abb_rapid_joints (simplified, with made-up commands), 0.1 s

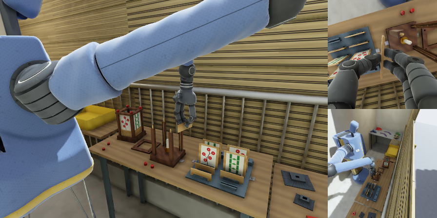R joints 120 46 -117 125 -73 15 83, 617 -224 237, -1 4 -100, 9 99 3, 0, tips 0 -12 176, 15 10 179, -15 10 178. Torso joints 663. Base. Camera -55 -762 595, 66 68 -31, 70 -71 -4
MoveAbsJ [120.0,45.7,-116.6,125.4,-72.8,15.2,82.6], v10, fine, tool0;
g_MoveTo 0.0;
Set_thumb [0.0,-11.7,176.5];
Set_index [15.2,10.0,178.5];
Set_middle [-15.2,10.5,177.7];
Set_torso [662.8];
Set_base [0.0,0.0,0.0];

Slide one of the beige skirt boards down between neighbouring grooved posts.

MoveAbsJ [120.4,42.8,-115.0,125.0,-72.1,16.9,76.6], v300, fine, tool0;
Set_thumb [0.0,2.9,169.8];
Set_index [15.2,-3.0,173.1];
Set_middle [-15.2,0.2,173.2];
